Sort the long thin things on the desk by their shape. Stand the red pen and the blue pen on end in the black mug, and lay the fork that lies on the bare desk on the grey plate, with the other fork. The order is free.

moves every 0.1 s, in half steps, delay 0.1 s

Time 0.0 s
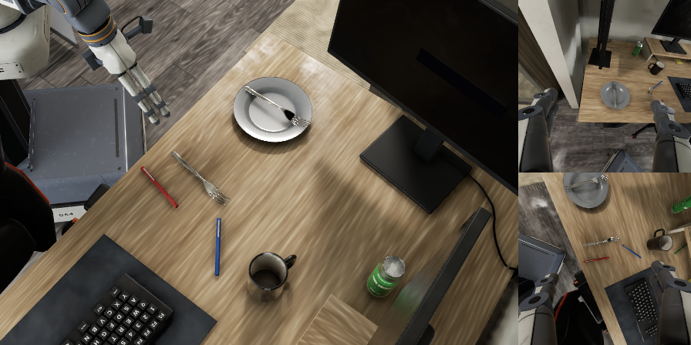C561 R456712410529596497558480421126t500425646i512574647m488574647e421665427 L499697520555564446438488423126t500575645i512426647m488426647e442666555

R498498501 L498498501
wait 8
R500500500t500501500i500499500m500499500
R506514495498494501500t500509500i500491500m500491500
R514528489497488502500t500512500i500488500m500488500
R520540484497486502500t500511500i500489500m500489500
R522548480495484504500t500508499i500490499m500490499
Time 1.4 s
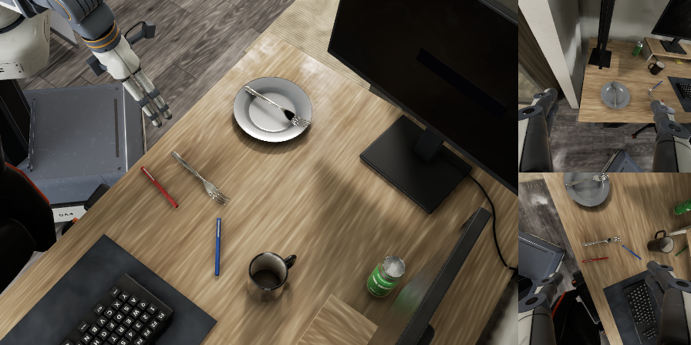C561 R458716409528596497562479424115t500433646i512565647m488565647e423667426 L499697520555564446438488423126t500575645i512426647m488426647e442666555

R524554478497480505500t500506500i500489500m500489500
R527558479497478505500t500506500i500489500m500489500
R528562478494478505500t500506500i500488500m500488500
R530562476494478505500t500507500i500489496m500489496
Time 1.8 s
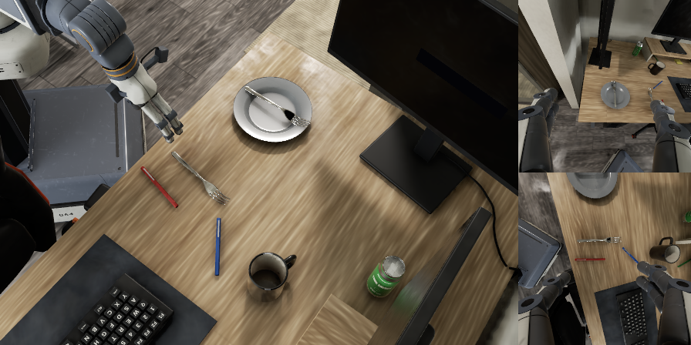C561 R463728404525597499573480434093t500442646i512552647m488552647e430676421 L499697520555564446438488423126t500575645i512426647m488426647e442666555

R530562476494478505500t500508500i500489491m500489491
R530560476494478505500t500509500i500487485m500487485
R528560478495478504500t500509496
R528560478495478504500t500509492i500497493m500497493
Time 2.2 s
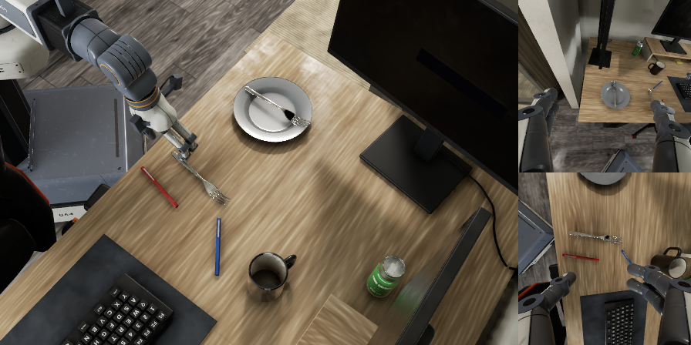C561 R470742399521598498583481448068t500451646i512536638m488536638e438686416 L499697520555564446438488423126t500575645i512426647m488426647e442666555

R527562476494478505500t500509489i500499497m500499497
R528562475495480507500t500510488i500501500m500501500
R530562476495480507500t500510497i500496499m500496499
R530560476494478505500t500498502i500499500m500499500
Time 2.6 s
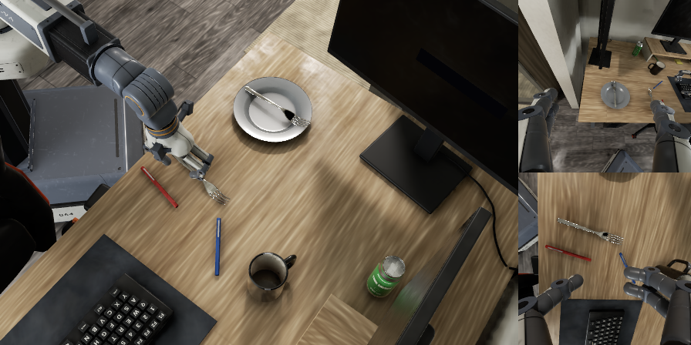C561 R476756394517598499591483462050t500464635i512532631m488532631e446697411 L499697520555564446438488423126t500575645i512426647m488426647e442666555

R528560478495478504500t500499499
R528560478495478504500t500502497i500498499m500498499
R530560476494478505500t500510496i500493498m500493498
R530560476494478505500t500501497i500501500m500501500
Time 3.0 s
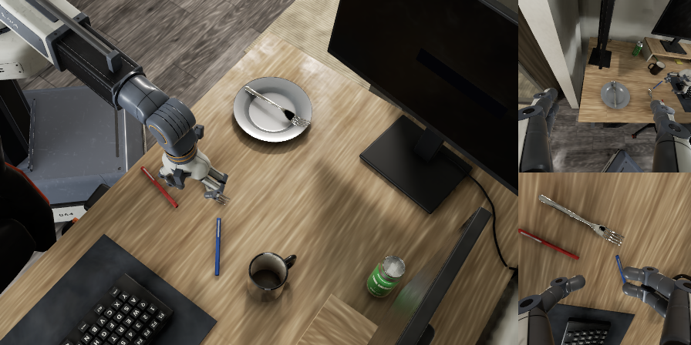C561 R483769389514599498597486478046t500467633i512530630m488530630e454707405 L499697520555564446438488423126t500575645i512426647m488426647e442666555

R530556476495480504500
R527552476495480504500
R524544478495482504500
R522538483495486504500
